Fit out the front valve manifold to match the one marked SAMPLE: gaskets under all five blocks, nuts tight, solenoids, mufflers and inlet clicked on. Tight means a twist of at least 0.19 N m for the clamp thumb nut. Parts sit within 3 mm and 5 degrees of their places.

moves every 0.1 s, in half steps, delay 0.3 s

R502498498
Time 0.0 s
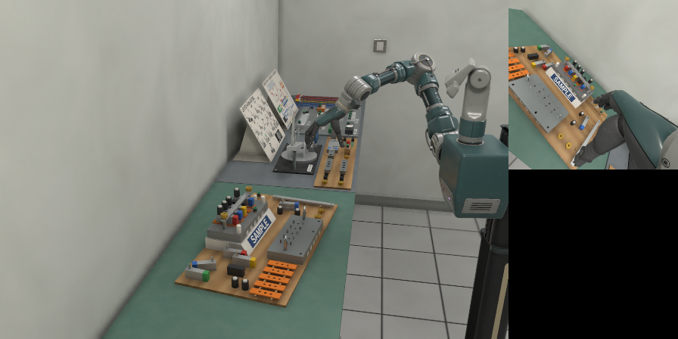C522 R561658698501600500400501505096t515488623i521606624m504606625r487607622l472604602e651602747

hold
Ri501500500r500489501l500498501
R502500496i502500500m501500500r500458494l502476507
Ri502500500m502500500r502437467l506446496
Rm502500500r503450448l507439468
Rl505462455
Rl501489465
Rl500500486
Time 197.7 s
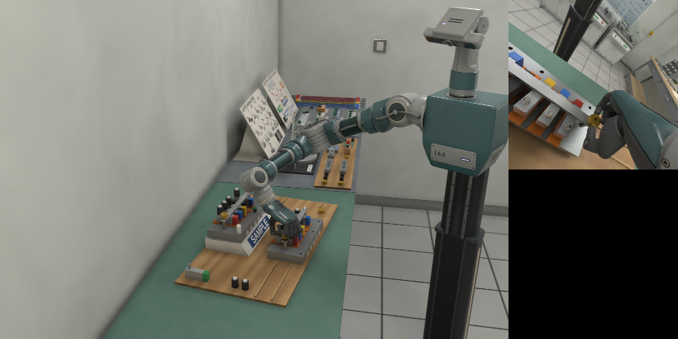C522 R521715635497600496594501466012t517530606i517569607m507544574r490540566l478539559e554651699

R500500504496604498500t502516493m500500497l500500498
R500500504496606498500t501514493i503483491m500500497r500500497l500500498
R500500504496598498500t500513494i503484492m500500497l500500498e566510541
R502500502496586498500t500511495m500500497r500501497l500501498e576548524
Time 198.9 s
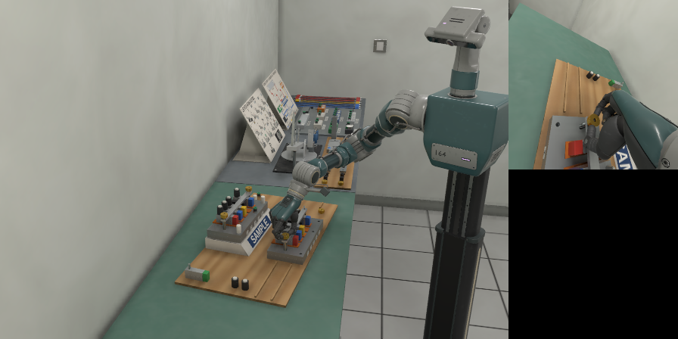C522 R522715636498600496419496441009t518531605i517566608m507545563r490542556l478542551e597670715

R502500496500606496500
R502500496500606496500e480538371
R501500494498602496500t501508497i501493497e466522388
R500498496500570498500
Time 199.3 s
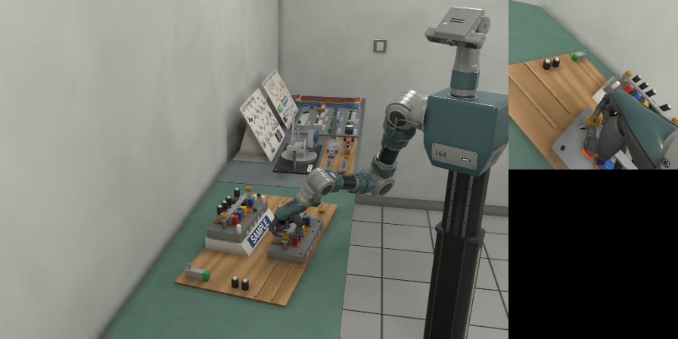C522 R522715636497600495400498508010t517530606i518565607m507545562r490543556l478542551e608692688

R500498496500534498500t502507497
R502498498500512498500
Ri501493497
hold
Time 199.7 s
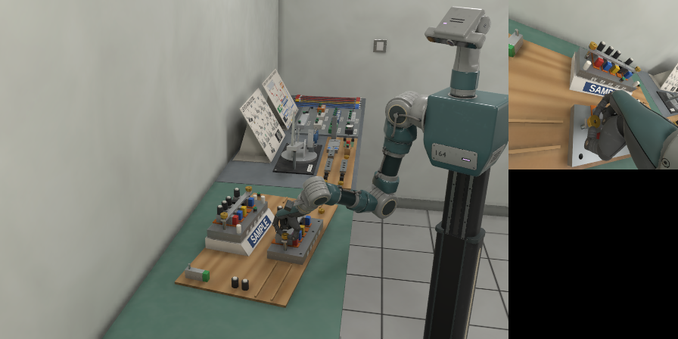C522 R522716636496600495436501577010t516530606i518565607m507545562r490543556l478542551e604698664

Rt502506498i501494497
Rt502505498i501495498
R500498498502496500500t500502499i500498499
R500498498502492500500t500499500i500501500
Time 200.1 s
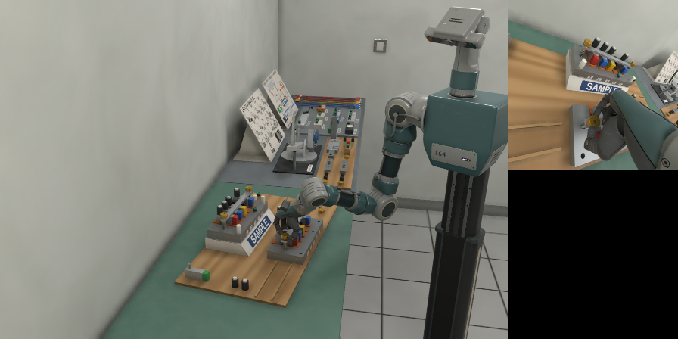C522 R522716636497600495440502580010t516530606i517565607m507545562r490543556l478542551e603698662

R502498498500486500500t500498500i500501500
R502498500500476500500t500498500i500502500
R502498502502446502500t500497500i500502500
R502500504502412504500t500496500i500503500m500500501e516476616
R501500506502396504500m500499505r500499502l500500503
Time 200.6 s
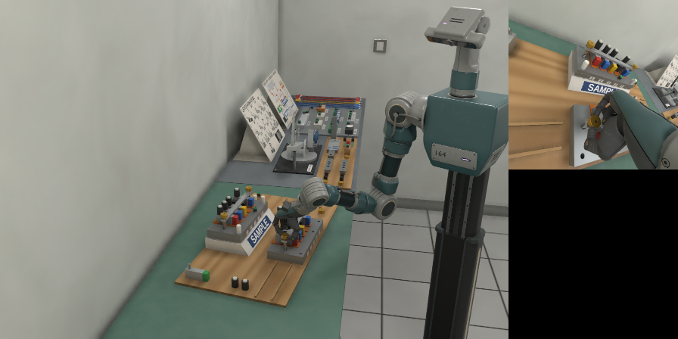C522 R522716636497600496436501577012t516529606i517567608m507545562r490543556l478542551e603698664

R502500504502394504500m500498507r500498506l501498505
R502498502502394504500m500498508r500498504l501497504e483420641
R502498500502392504500m500500506r500498506l501498504
R500498500500392504500m500501504r500499505l500499504
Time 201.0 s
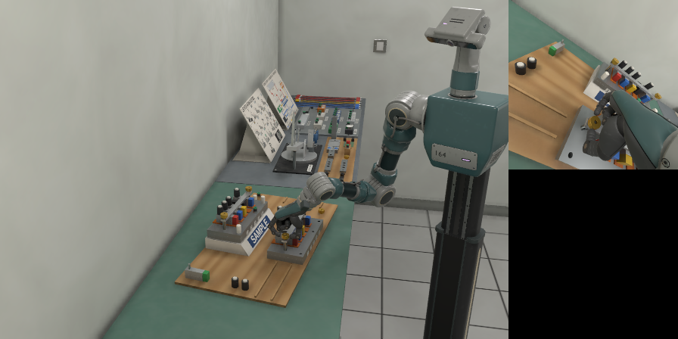C522 R522716636497600497405498530018t516525606i517570608m507545564r490543556l478542552e606693684

R498498502500394504500l500500503
R498496502500404504500e410368573
R498496500500414504500m500500501r500500501
R498498500502420504500e416402515
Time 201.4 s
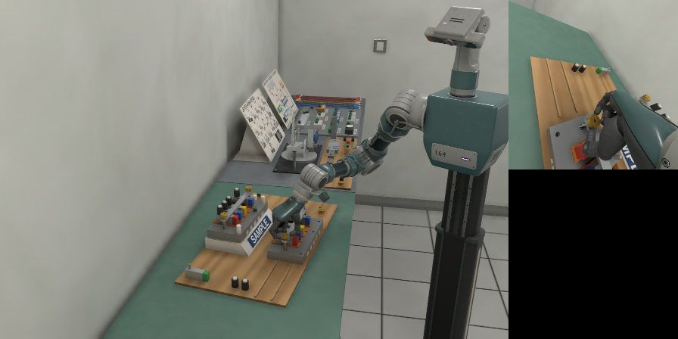C522 R522716636497600497412496452018t516524606i517570608m507543573r490540564l479539558e598673712

R496498500502422504500
R498498498502420502500e444476478
R498498496502412502500
R501498494502402502500
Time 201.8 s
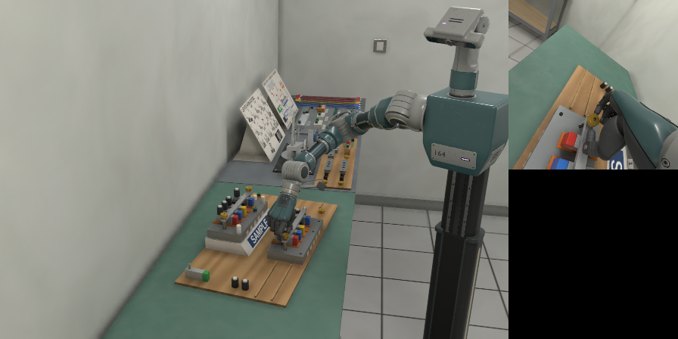C522 R521715636497600497462496408018t516524606i517570608m507544574r490540566l478539559e579648723

R500496496502398504500t501500501
R502498498504402504500
R502498498504418502500t501505500i500495500
R504498498502444502500
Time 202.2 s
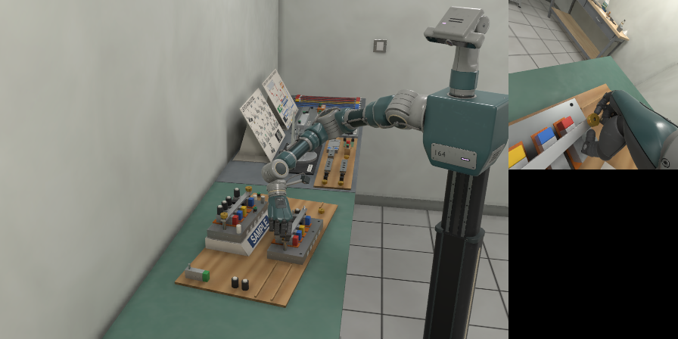C522 R521715635497600496527497404018t517524606i517570608m507544574r490540566l479539559e566644716

R504498500502468500500i499500500
R504500502502482500500i500501499
R502500502500496500500t500501500
R502500500500512500500t500501500
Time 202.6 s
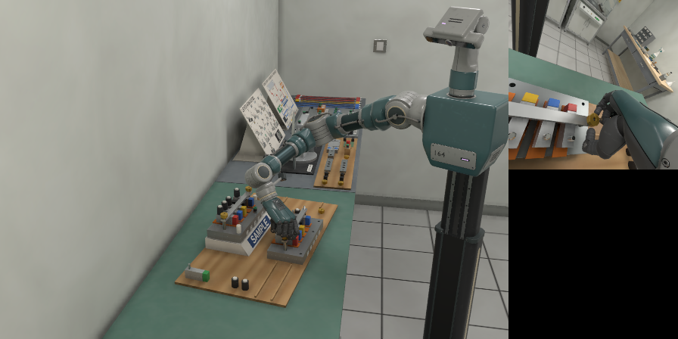C522 R521715634497600495576500435014t518527606i517568608m507544574r490540566l479539559e557647705

R502500502500538500500t500502498i501494498m500500499
R502500502498570498500t501510495i503486494m500500497r500500497l500500498e537486548
R502498504496592498500t502518491i504479490l501500497
R501498506496602498500t502518492i504480490m500500497r500500497
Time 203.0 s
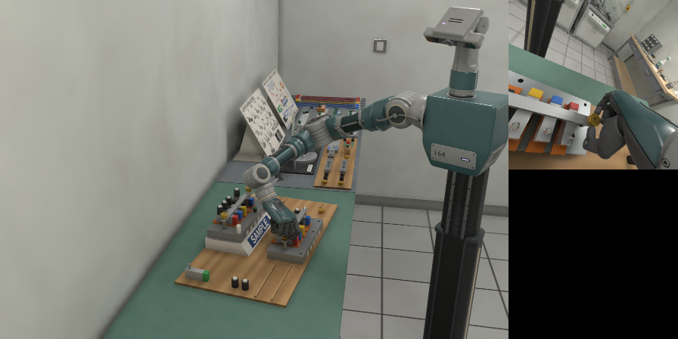C522 R521715635497600496580500440012t518529606i517569607m507544574r490540566l479539559e556648704

R502498504496602498500m500500497r500500497l501501497
R502498504496596498500t502517492m500500497e566510541
R502500502494590497500t501517491m500500497r500500497l500500498e582550527
R502500500494586497500t501517491i504479488m500500497r499500497l500500498e598594505
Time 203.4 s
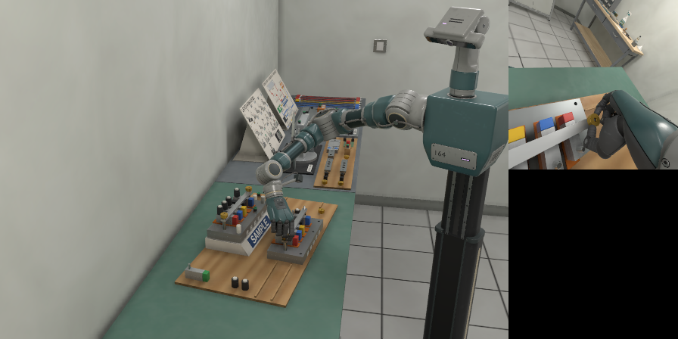C522 R521715635497600496528497404009t518532605i517567607m507544571r491540563l479539557e566644716

R502500498496586498500m500500497l500500498e598606484
R504500496496592496500m500500497r500501498l500501498
R505502494496598496500
R505502494498602496500t503517492i499481489m500501498r500501499l500501499
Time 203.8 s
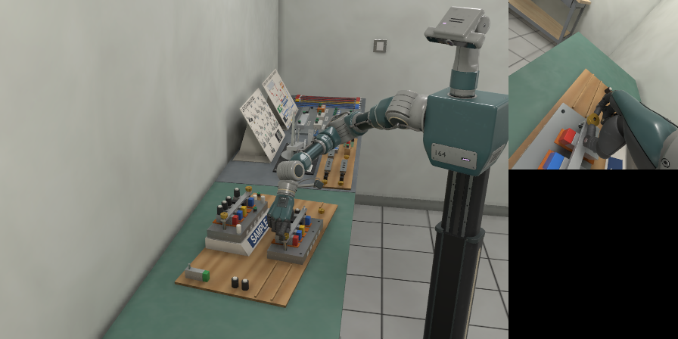C522 R521715636497600496461495408008t519532605i518567608m507544567r490540559l479540554e583654721

R503502494498604496500
R503502494498604498500t505516492i498483489r499501499l500501499
R501502494498604498500t506515493i499484490
R501500494498604496500i501485491m500500499r500501499e505560362
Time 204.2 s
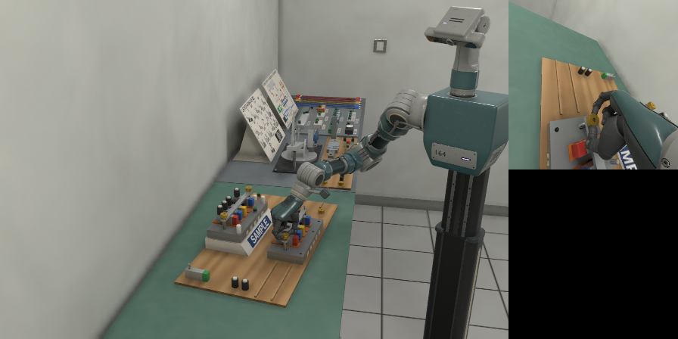C522 R522715637497600496410496457009t515531605i522566608m507544564r490541557l478541552e602677709

R501500494498602496500t504515493i503486492r500501499e479538379
R501500492498590496500e464520406
R499498494500568496500i502487493e468510428
R499498494500550498500r500501500
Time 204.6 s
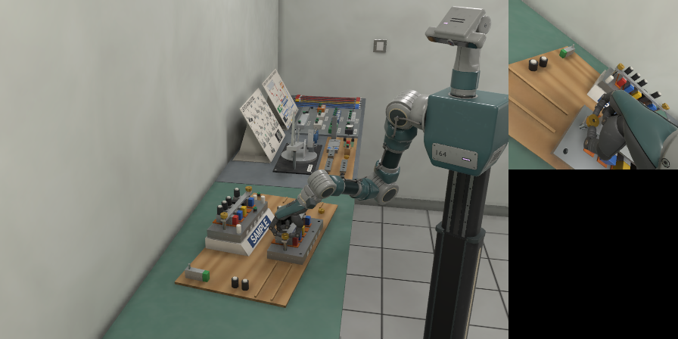C522 R522716637497600495403498525010t517530606i519565608m507545563r490542556l478542551e609695681

R499498494500538498500
R498498496500528498500
R498498496500518498500i502488494
hold
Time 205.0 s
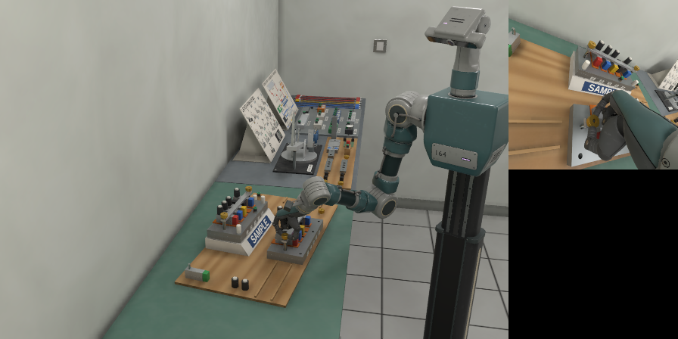C522 R523716636496600496437501578010t516530606i518565607m507545562r490543556l478542551e604698664

R500498498500502500500t506514493
hold
hold
R498500496500496498500t503508497i501493497
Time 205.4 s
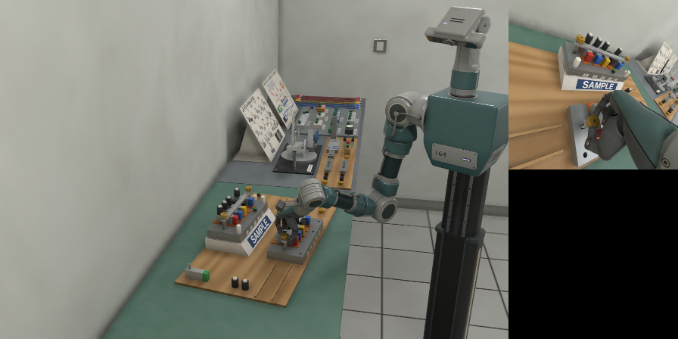C522 R523716636497600496450502586010t516530606i518565607m507545562r490543556l478542551e602698658

R498500496500490498500t499500500i500499500
R498500498500486500500t500499500i500501500
R500500498500478500500t500498500i500502500
R500500500502452500500t500497500e507494563
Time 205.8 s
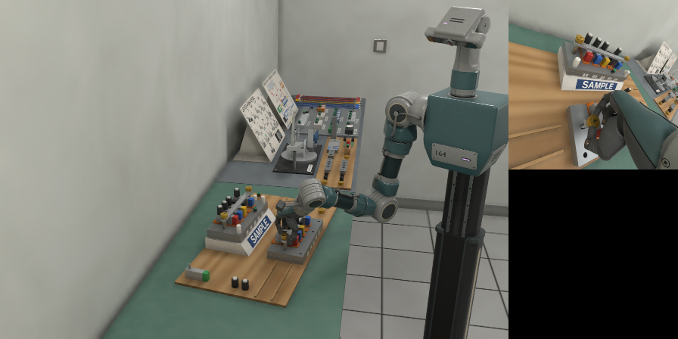C522 R523716636497600496450502586010t516530606i518565607m507545562r490543556l478542551e602698658

R502500502502424502500t500497500i500502500
R504500504502414504500t500496500i500503500m500500501
R504500502502412504500
R502500500502410502500i499501500m500499505r500498503l500498504e499454621
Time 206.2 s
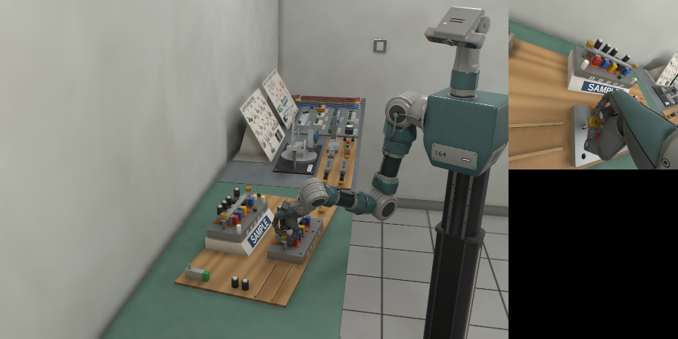C522 R522716636497600496438501579013t516529606i518567608m507545562r490543556l478542551e603697665

R502500500502410502500t501499500m500498507r500499503l500499503
R502498500500410504500i499500500m500498507r500498506l501498506
R500498500500416504500m500500506r500499504l501500503
R502498500500442502500l500500503
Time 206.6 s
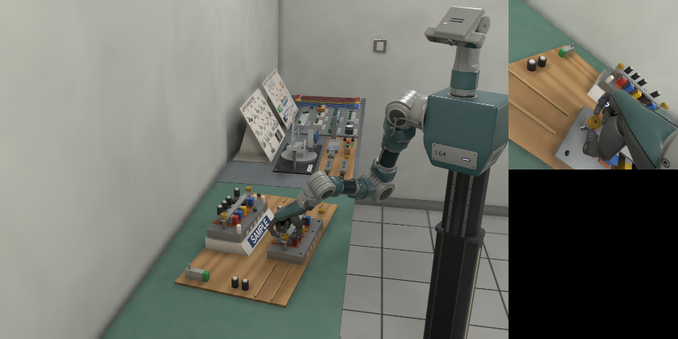C522 R521716636497600497402498519018t516524606i518570608m507544564r490543557l478541552e606691689

R502498500500468502500m500501503r500500502l500500502
R502498498500486502500r500500502
Rr500500502
Rr500500502l500500501
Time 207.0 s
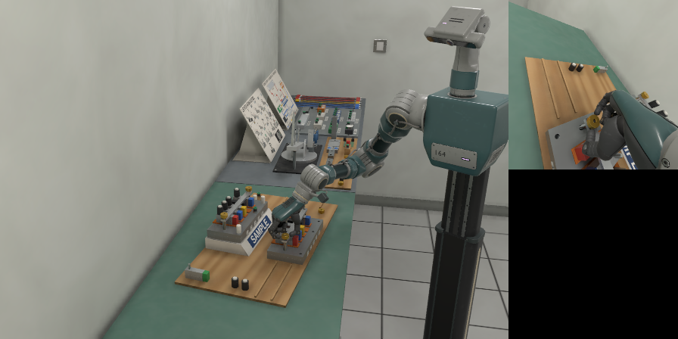C522 R521716636497600496407496462018t517524606i517570608m507543573r490541562l478540557e600677709

Rt500502500i500497500l501499501
Rt501505500i501495500
hold
Ri501495500
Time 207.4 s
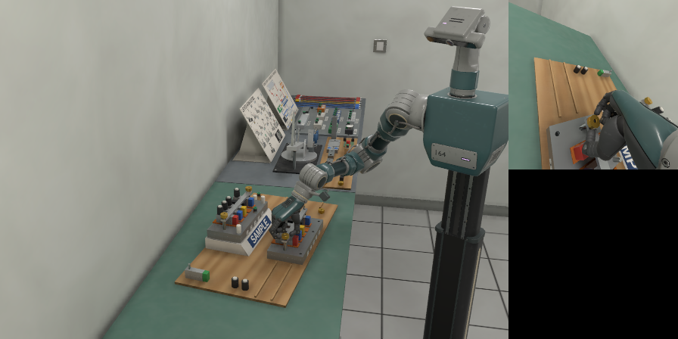C522 R521716636496600496410495457018t517524606i517570608m507544574r490541565l478540559e600675711

Rt500502500i499500500
Rt500497500i500499499
Rt501507497i502491495m500500498r500500499l500501499
Rt502516492i504482490m500500497r500500497l500500498
Rt502523489i504478486m500500497l501500497
R504500498498510498500m500500497r500500497l501500497
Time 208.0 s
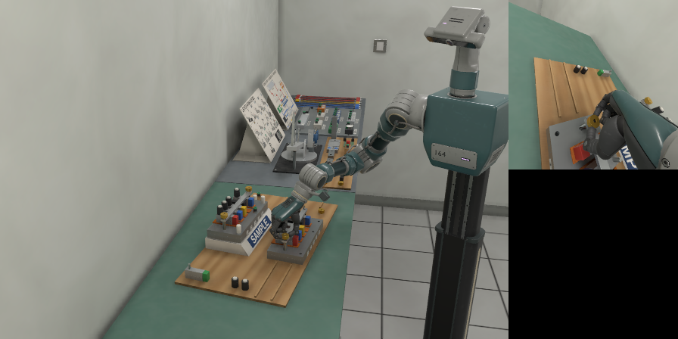C522 R521716636497600496410495457012t517528606i517565608m507544574r490541565l479539559e600675711

R504500496498520498500t502523488i499477486m500500497r500500497
R502500498500524500500t504523488i502476485m500500497l500500498
R502500500500526500500m500500497r500500497l500500498
R502502502500526500500t506523487i504476484m500500497l500500498
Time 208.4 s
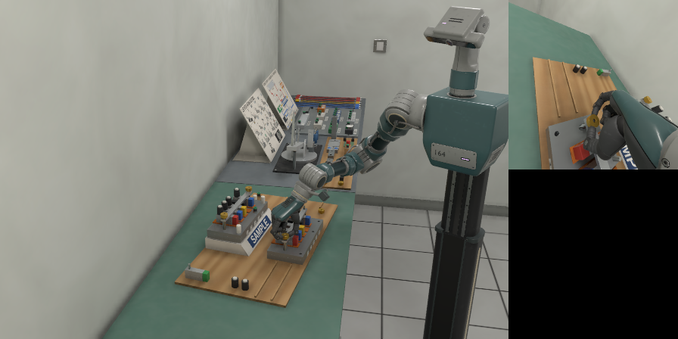C522 R521716636497600496410495458009t517529606i522564607m507544571r490541563l479539557e600676710

R502502502500526500500e509520477
R502502502500526498500m500500497r500501498l500501498
R502502502500526498500
R502502502500526500500
